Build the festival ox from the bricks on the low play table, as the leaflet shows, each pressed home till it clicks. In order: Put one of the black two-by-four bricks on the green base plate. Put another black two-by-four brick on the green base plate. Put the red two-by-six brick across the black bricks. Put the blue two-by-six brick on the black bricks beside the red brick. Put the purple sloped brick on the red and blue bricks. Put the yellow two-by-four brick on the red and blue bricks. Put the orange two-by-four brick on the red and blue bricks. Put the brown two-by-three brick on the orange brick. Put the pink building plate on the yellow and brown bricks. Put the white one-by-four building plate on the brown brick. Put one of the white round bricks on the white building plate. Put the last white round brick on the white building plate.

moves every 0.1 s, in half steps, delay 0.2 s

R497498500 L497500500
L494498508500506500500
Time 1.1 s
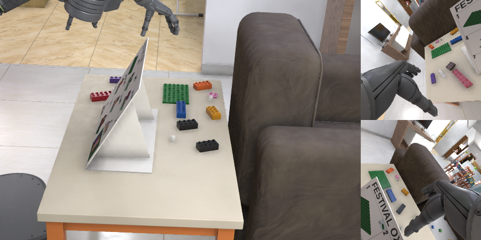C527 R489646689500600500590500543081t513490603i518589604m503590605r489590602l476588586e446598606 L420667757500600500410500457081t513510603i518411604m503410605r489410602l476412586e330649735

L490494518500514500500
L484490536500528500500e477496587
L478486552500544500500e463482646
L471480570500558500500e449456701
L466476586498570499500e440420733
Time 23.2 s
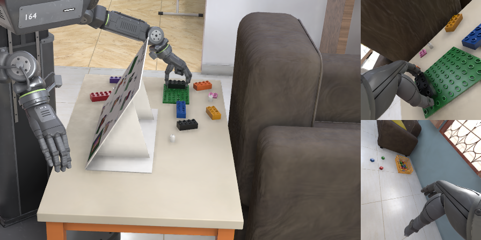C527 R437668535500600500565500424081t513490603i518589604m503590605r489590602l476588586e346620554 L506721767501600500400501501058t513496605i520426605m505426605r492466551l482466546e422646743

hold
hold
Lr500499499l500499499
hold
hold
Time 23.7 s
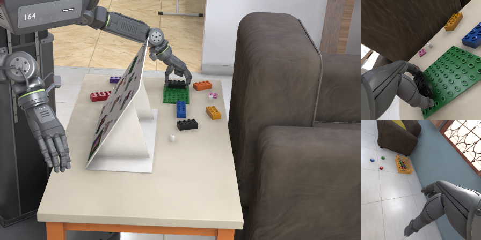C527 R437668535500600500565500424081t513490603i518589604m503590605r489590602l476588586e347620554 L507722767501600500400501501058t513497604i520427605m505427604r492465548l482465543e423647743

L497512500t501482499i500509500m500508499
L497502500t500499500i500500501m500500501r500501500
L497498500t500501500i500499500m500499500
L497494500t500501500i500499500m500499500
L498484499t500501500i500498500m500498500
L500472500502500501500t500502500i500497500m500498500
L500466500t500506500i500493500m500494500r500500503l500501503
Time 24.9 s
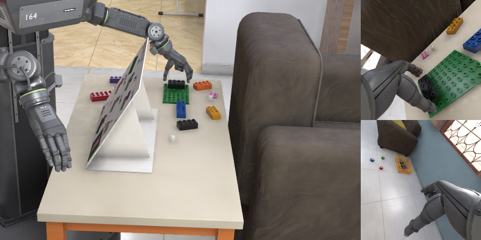C527 R438667536500600500565500424081t513490603i518589604m503590605r489590602l476588586e346620554 L506716767500600501400500501074t512505604i520418606m506418605r492466551l482466546e420644744

L499500502l501501502
hold
Lt500496500i500502499m500504500l500500501
Lt500491500i500507499m500509500
Lt500487500i500511500m500513501
Lt500488500i500513500m500513500
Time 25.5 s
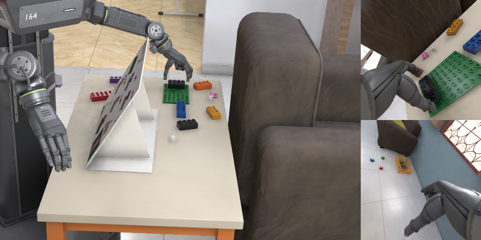C527 R438667536500600500565500424081t513490603i518589604m503590605r489590602l476588586e346620554 L506716767500600501400500501069t512502604i520420605m506420605r492466555l482467550e420644745

Lt500498500i500502500m500502500
Lt501490500i500505500m500504500r500500499l500500499
Lt500499500i500503500r499500500l501500500
Lt500496500i500505500m500505500
Lt500495500
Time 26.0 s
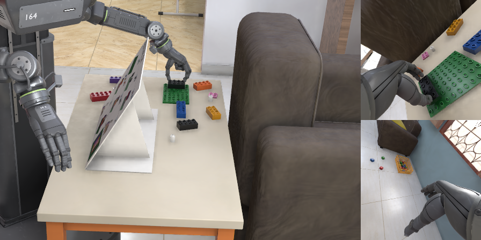C527 R438667536500600500565500424081t513490603i518589604m503590605r489590602l476588586e346620554 L506716767500600501400500501043t513487605i520432605m506432605r492466555l482467549e420644745

Lt501482497i499508499m500508498r500500498l500500499
Lt500499500i500501500m500501500r501500500l500500501
Li501500500r500500501l500500501
Lr500500501
Li500499500
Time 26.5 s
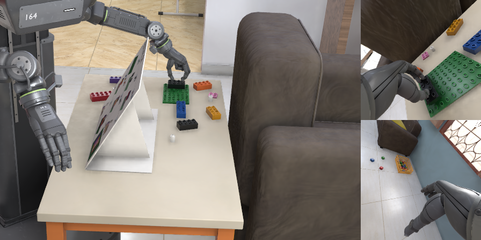C527 R438667536500600500565500424081t513490603i518589604m503590605r489590602l476588586e346620554 L506716767500600501400500501028t513479604i519438605m506438605r492466555l482467550e420644745

L500502500
hold
hold
hold
hold
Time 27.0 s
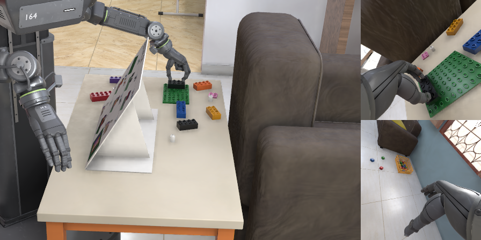C527 R438667536500600500565500424081t513490603i518589604m503590605r489590602l476588586e346620554 L506716767500600501400500501035t513484605i520436605m506437605r492466555l482467550e420644744

hold
L500502500
L499506502
L499512502499498502500
L499516502
L499520502
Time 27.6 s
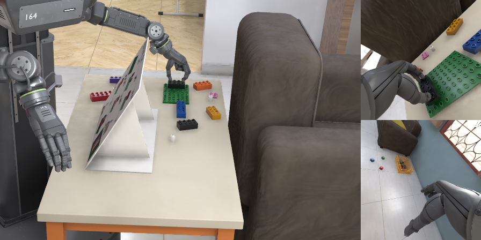C527 R438667536500600500565500424081t513490603i518589604m503590605r489590602l476588586e346620554 L506716767500600501400500501035t513484605i520436605m506437605r492466555l482467550e420644744

L499524502
L499526502
L496528502i500501501
L496530502m499500501
hold
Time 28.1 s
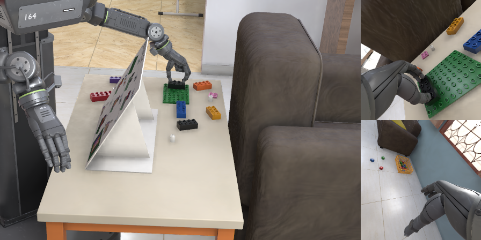C527 R437668535500600500565500424081t513490603i518589604m503590605r489590602l476588586e346620554 L507717767500600500400500500036t512485604i520436605m506436605r492466555l482467550e421644744

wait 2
L496532502m500500501
L496534502
Lm500499502
L496536502
Lt501498500
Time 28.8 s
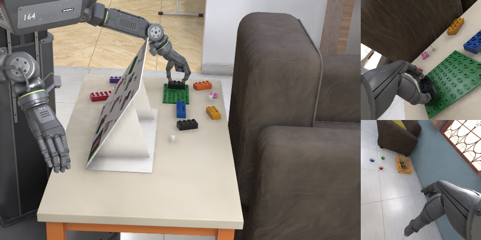C527 R437668535500600501565500424081t513490603i518589604m503590605r489590602l476588586e347620554 L507717767502600500400502500036t512486604i520437605m505437605r492466555l482467550e421645744

Li500499501
Lm500498502
hold
Lt501497500i500498501m500497502
hold
L496532502t501496500
L496512502
L496494502m501496502
L496490502501500506500i500498501
L497490500
Li500501500m500498501
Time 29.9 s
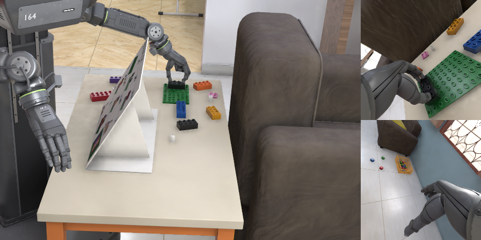C527 R438668536500600500565500424081t513490603i518589604m503590605r489590602l476588586e347621554 L506717767500600500400500500036t513484604i520436606m506436606r492466555l482467550e420644744

Lt500501500m499501499
Lt499502500i500501499m499502499
Lm500502499
L502500501500504500500t499503500i500498499m500500499
L500494500500518500500t500508500i500493500m500493499
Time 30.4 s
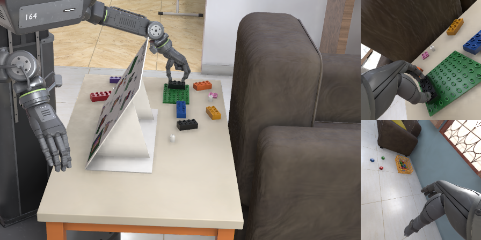C527 R438667536500600500565500424081t513490603i518589604m503590605r489590602l476588586e346620554 L506716767499600501400499500035t513484604i520437605m505435606r492466555l482467550e419643745

L501488498500536500500t500513500i500488500m500488500
L501482498500556500500t500517500i500484500m500484500e523478529
L503482497500572500500t500517499i500483499m500483500e533482529
L504480495498584499500t500514499i500487499m500486500
L502482494498588499500m500492500e552498522
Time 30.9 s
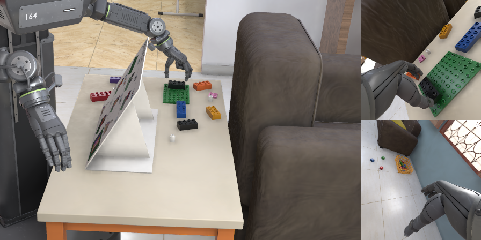C527 R438667536500600500565500424081t513490603i518589604m503590605r489590602l476588586e346620554 L506714767499600501402499521066t512500605i520421605m505421605r492466555l482467550e421641748

L502484494498586499500e557506516
L504488495498580499500e558506514
L504490495498566499500
L503494497498550499500
L501496498500532500500
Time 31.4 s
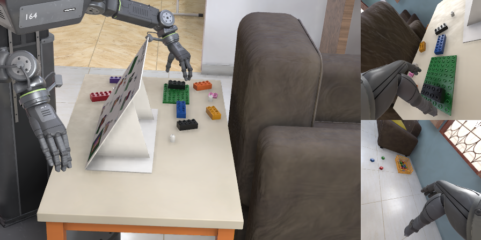C527 R438667536500600500565500424081t513490603i518589604m503590605r489590602l476588586e346620554 L507711766500600501429499570081t512510603i520411604m505410605r492466555l482467550e431640752

hold
hold
hold
hold
L499500502500490500500t500492502i500503501m500503500
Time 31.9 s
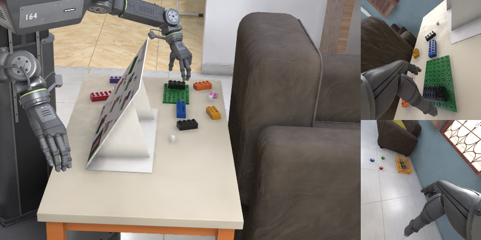C527 R438667536500600500565500424081t513490603i518589604m503590605r489590602l476588586e346620554 L507710765500600501443499582081t512511603i520411604m505410605r492466555l482467550e436640754

L499500502500476500500t500486502i500508501m500508500
L497502503500460500500t500484501i500511501m500512500
L497502503500444500500t500489500i500511500m500512500
L496504505500432500500t500491500i500510500m500512500
L496504505500422500500t500494500i500511500m500512500
L496506505498418499500t500492500i500511500m500511500
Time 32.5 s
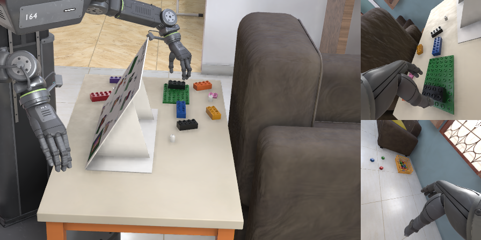C527 R438667536500600500565500424081t513490603i518589604m503590605r489590602l476588586e346620554 L507711766499600501429499571059t513494605i520423606m505422605r492466555l482467550e432640752

L496508505500420497500t500490499i500501500m500502500l500500499
L497510503500428497500t500500499i500501500m500502500
L499510504501438498500t500499499i500503499m500503499
L500512503500452500500t501489498i499510499m500509498r500500498l500500499
L500512503500464500500t500500501i500502500m500501500r500500501l500500501
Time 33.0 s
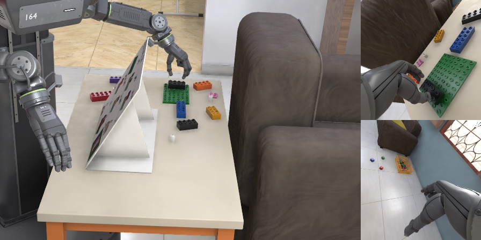C527 R438667536500600500565500424081t513490603i518589604m503590605r489590602l476588586e346620554 L506712767499600500403499525038t513484604i520433606m505434606r492466555l482467550e422643747

L500512500t500503501r500500501
L499512502r500500501
L499512502500496500500
L499510502
L500510500
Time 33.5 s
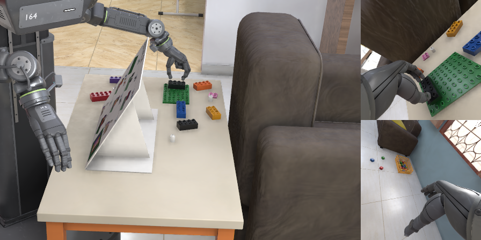C527 R438667536500600500565500424081t513490603i518589604m503590605r489590602l476588586e346620554 L506715767499600500400499501035t513484605i520437605m505437605r492466556l482467550e419645743

L500510500
L500510500
L500512500
L497514500
L497516500
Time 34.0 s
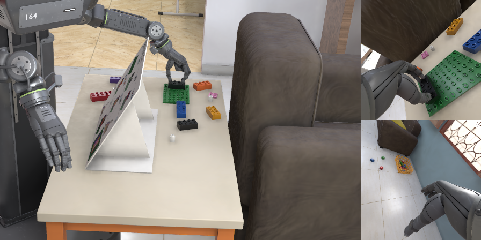C527 R438667536500600500565500424081t513490603i518589604m503590605r489590602l476588586e346620554 L506717767499600500400499500036t513485605i520437605m505437605r492466556l482467550e420646742

L497520500500500500500
L497524500
L497526500
L497528500
Lt500499500
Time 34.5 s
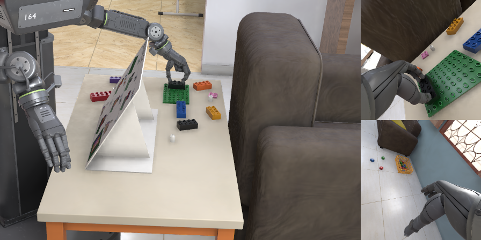C527 R437668535500600500565500424081t513490603i518589604m503590605r489590602l476588586e346620554 L506717767501600500400501500036t512485605i520437605m505437605r492466556l482467550e420647742

hold
Li500498501m500498502
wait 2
L494510501t501498500
L494496501i501497502m500497502
L496494502t501498500m501497502
L497494500
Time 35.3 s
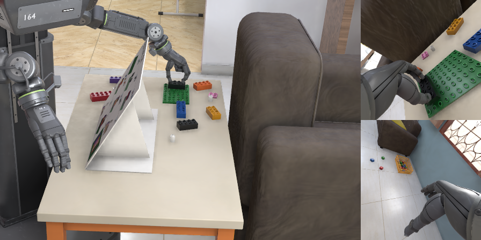C527 R437668535500600500565500424081t513490603i518589604m503590605r489590602l476588586e347620554 L506717767502600501400502500036t512485605i520437605m505437605r492466556l482467550e420647742

Lt500501500i500499500
Li500501499
Lm500501499
Li500501499m499502499
Lt500502500i499498500m499499499
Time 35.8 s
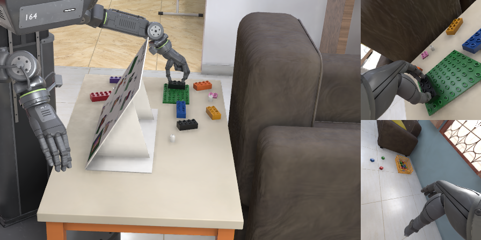C527 R438667536500600500565500424081t513490603i518589604m503590605r489590602l476588586e346620554 L506717767500600500400500500037t513485605i520435606m506435607r492466556l482467550e419646742

Lt500508500i499493500m500493499
Lt500513500i500487500m500487500
Lt500517500i500484500m500484500
Lt500513500i500488500m500488500
hold
hold
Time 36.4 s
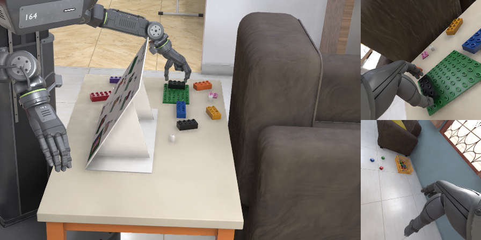C527 R438667536500600500565500424081t513490603i518589604m503590605r489590602l476588586e346620554 L506716767499600500400499500062t513498605i520423606m505423606r492466556l482467550e419646742

hold
hold
hold
hold
L500498500
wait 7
L499498502
hold
L502506501
L502516501
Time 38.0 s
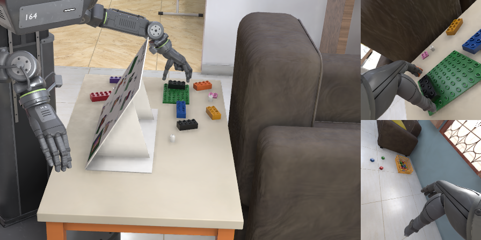C527 R438667536500600500565500424081t513490603i518589604m503590605r489590602l476588586e346620554 L506716767499600500400499500076t513505605i520417606m505417605r492466556l482467550e419646742

L503522500
L502524501
L500520500498500499500
L499514502
L500508500
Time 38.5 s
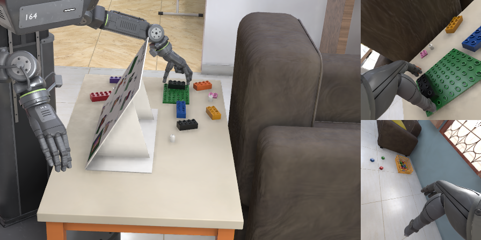C527 R438667536500600500565500424081t513490603i518589604m503590605r489590602l476588586e346620554 L506719767499600500400499501076t513505605i520417606m505417605r492466556l482467550e421647742

L500504500
hold
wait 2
Lt500496500i500504500m500505500
hold
Lt500496500i500503500m500505500
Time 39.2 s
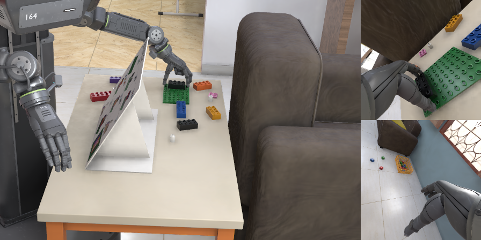C527 R438667536500600500565500424081t513490603i518589604m503590605r489590602l476588586e346620554 L506721767500600500400500500076t513505605i520417606m505417605r492466556l482467550e421647742

Lt500496500i500503500m500505500
Lt500496500i500503500
Li500503500
Lt500497500i500501500m500502500
Lt500485500i500505500m500508499r500500498l501500498
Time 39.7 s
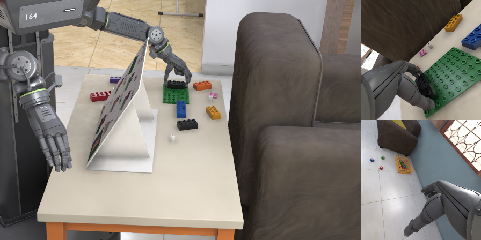C527 R438667536500600500565500424081t513490603i518589604m503590605r489590602l476588586e346620554 L506721767500600500400500500062t513498605i520423606m505424605r492466556l482467550e421647742

Lt501475498i499511500m500513498
Lr500500497l501500498
Lt501478498i499511500m500513498l501500498
Lt501482499i500509500m500511499r500500498
Lt500485499i500507500m500510499r500500498l500500498
Lt500488500i500506500m500508499r500500498l500500498
Lt500489500i500505500r500500498l500500498
Lt500489500i500504500m500507499r500500498l500500498
Lt500490500r500500498
Li500503500r500499498l500499499
Lt500491500m499506500l500499499
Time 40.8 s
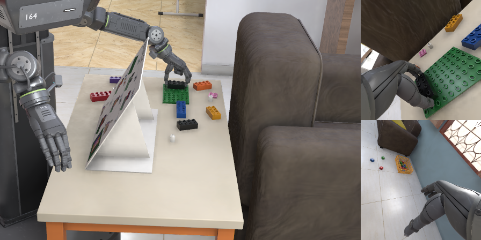C527 R438667536500600500565500424081t513490603i518589604m503590605r489590602l476588586e346620554 L506721767500600500400500500060t513497605i520425605m506425605r492467549l482467544e421647742

L499498502
L499494502t500491500m500505500r499499499l500499499
L499490502t500492500
L500490500r500499500
L500492500i500502500
L500494500l500500501
Lt501493500
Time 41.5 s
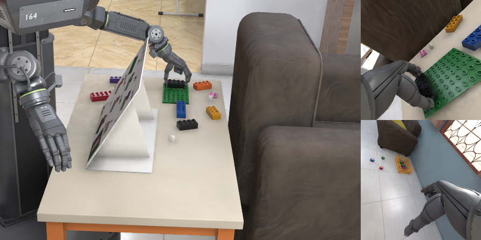C527 R438667536500600500565500424081t513490603i518589604m503590605r489590602l476588586e346620554 L506720767500600500400500500060t513497604i520425605m505425605r491465547l482465543e421647742

Lr500500501
hold
Lt500494501m500504500
Lt500495501i500501501r500500501l501501501
L500502500t500487500i499505500m500507499r500500502l501501502
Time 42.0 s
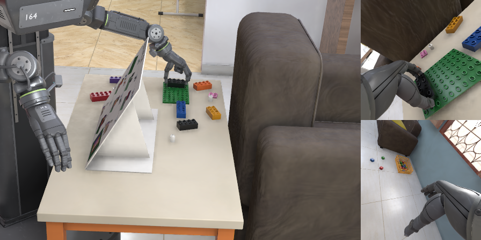C527 R438667536500600500565500424081t513490603i518589604m503590605r489590602l476588586e346620554 L506719767500600500400500500060t513498604i520425605m506425605r492465549l482465544e421647742

L500506500t501475498i499511500m499513498r500500501
L500508500t502465494i499516499m499518496r500500499l500500499
L500508500
L500510500t501465493i499517499m500519496r500500498
L499510502t501466494l500499499
L499512502r499499498
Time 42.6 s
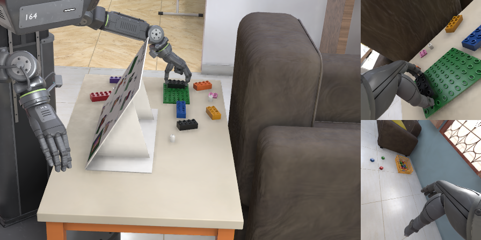C527 R438667536500600500565500424081t513490603i518589604m503590605r489590602l476588586e346620554 L506720767500600500400500500058t514496605i520425605m505426605r492465549l482466544e421647742

L499514502
L499518502
L499522502
L499522502
L497522500
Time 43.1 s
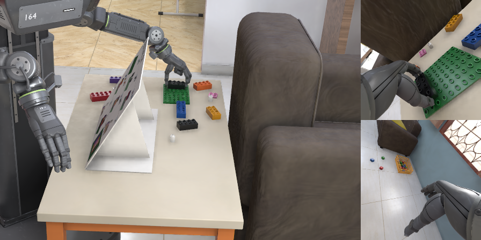C527 R437668535500600500565500424081t513490603i518589604m503590605r489590602l476588586e346620554 L506721767500600500400500500058t514496605i520425605m505426605r491464547l482465543e422648742

hold
hold
hold
L499510502t500482499i500508500m500509499
L499500502t501500500i500500501m500501500
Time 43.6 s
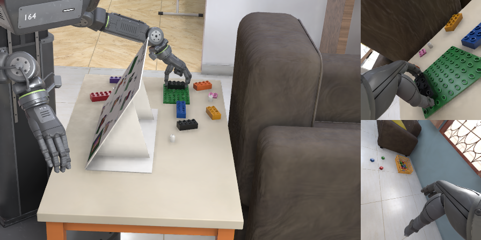C527 R437668535500600500565500424081t513490603i518589604m503590605r489590602l476588586e347620554 L506722767501600500400501500058t513496605i520426605m505426604r491464547l482465543e422648742

L499498502t500501500i500499500m500499500
L499496502t500501500i500499500m500499500
Lt500501500i500498500m500499500
L498494499t500502500i500498500m500498500
L499488494500504500500t499507500i500493500m500492501r500502502l500500501
L500482490500512500500t499511499i500489499m500487501r501503503l500500503
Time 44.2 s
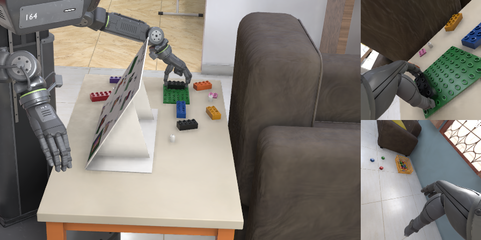C527 R438667536500600500565500424081t513490603i518589604m503590605r489590602l476588586e346620554 L506721767500600500400500500063t514499604i520423606m505424604r491464547l482465543e421648742

L502478481500522500500i500491499r500501505l500501503
L504476470500534500500r500500504
L507478454500548500500r500501503l501502503
L507480441500562500500r500500502
L509482430500574500500r500500502l501501502
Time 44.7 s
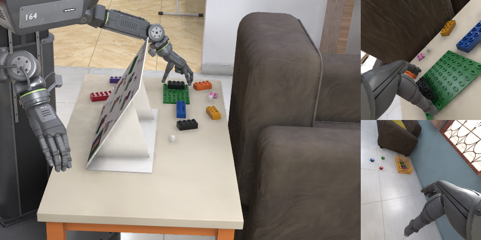C527 R438667536500600500565500424081t513490603i518589604m503590605r489590602l476588586e346620554 L506718764500600500401500510081t513510603i520411604m505411605r491466552l481466546e421645743

L508484424500582500500
L509486420497588500500r500500501l500500501
L509488417497588500500
L509492417497590500500l500500501
L509492417498590499500
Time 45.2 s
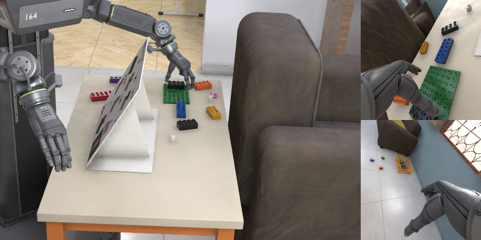C527 R438667536500600500565500424081t513490603i518589604m503590605r489590602l476588586e346620554 L508715751500600501417499556081t513511603i520411604m505411605r492467555l482467549e425642748

L509494417497590500500
L509496417499588502500
L510496418499588502500
L510498418500588500500
L510498418500590500500e598492510
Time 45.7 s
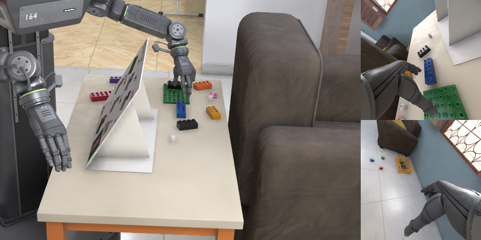C527 R438667536500600500565500424081t513490603i518589604m503590605r489590602l476588586e346620554 L510713734500600500464500593081t513511603i520411604m505411605r492467555l482467550e437641753

L510500418500590500500e609480512
L510500418499588502500e625464512
L510502418499588502500e638454505
L508502418499588502500e644452492
L508504418499588502500e650450475
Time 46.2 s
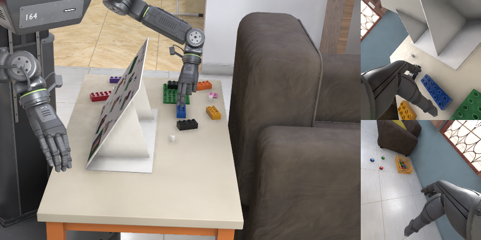C527 R438667536500600500565500424081t513490603i518589604m503590605r489590602l476588586e346620554 L512713717500600501525499597081t513511603i520411604m505411605r492467555l482467550e456639755

L506506420500588500500e651452458
L508506424500586500500e645456443
L509508432500578500500e623470435
L510508444500566500500e595486435
L509510458500550500500e563500446
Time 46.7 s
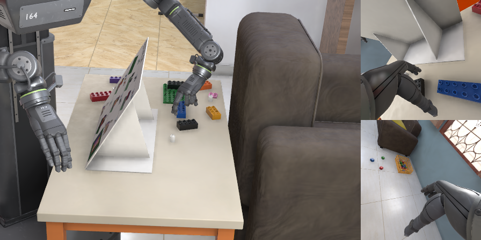C527 R438668536500600500565500424081t513490603i518589604m503590605r489590602l476588586e346620554 L514715700500600500576500565081t513511603i520411604m505411605r492467555l482467550e485630750

L504510470498536499500e537510458
L502508481498522499500e519510474
hold
hold
hold
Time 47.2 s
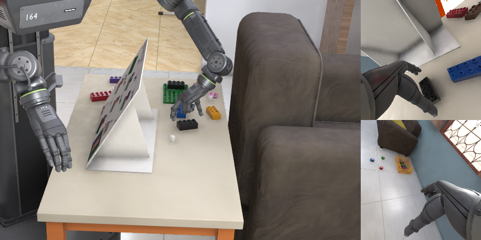C527 R438667536500600500565500424081t513490603i518589604m503590605r489590602l476588586e346620554 L515717692500600500594500535081t513511603i520411604m505411605r492467555l482467550e498629740

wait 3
L499498502
hold
hold
L498516499t500495501i500505501m500505500e503510490
L500532497t500489501i500511501m500511500e507518479
L501534498502498501500t500489501i500512500m500512500e505520478
